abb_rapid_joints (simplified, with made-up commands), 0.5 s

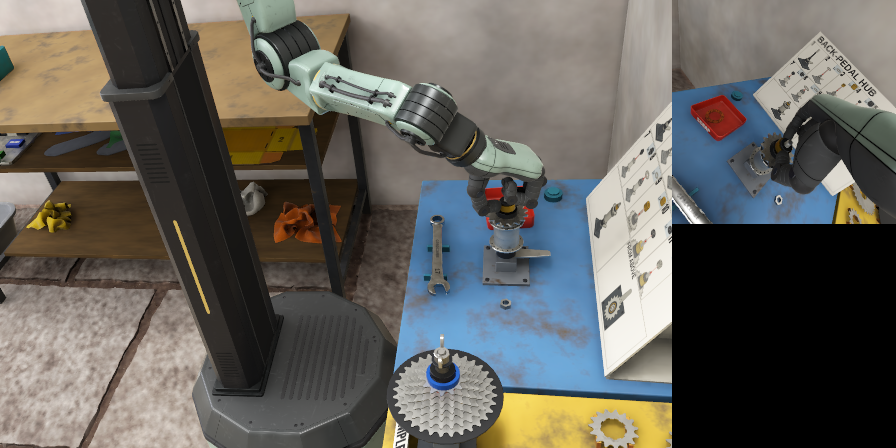R joints 43 14 84 35 -79 -63, 545 -263 951, 4 2 -100, 94 33 4, 10, tips 22 35 128, 24 76 130, 8 53 77, -13 50 69. Torso joints 839. Base. Camera 491 -1179 1679, -20 76 -62, 98 14 -14
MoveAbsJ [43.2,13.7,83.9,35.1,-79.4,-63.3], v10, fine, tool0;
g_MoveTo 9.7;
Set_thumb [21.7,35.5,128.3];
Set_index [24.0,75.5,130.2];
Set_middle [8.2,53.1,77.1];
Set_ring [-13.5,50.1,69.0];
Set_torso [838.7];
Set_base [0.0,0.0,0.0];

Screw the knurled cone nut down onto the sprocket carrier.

MoveAbsJ [35.9,4.2,96.3,12.7,-63.2,-20.0], v200, fine, tool0;
g_MoveTo 0.0;
Set_thumb [23.0,45.4,124.2];
Set_index [24.8,65.5,125.7];
Set_middle [8.2,53.2,76.7];
Set_ring [-13.5,51.1,67.0];
Set_base [-0.1,0.0,0.0];
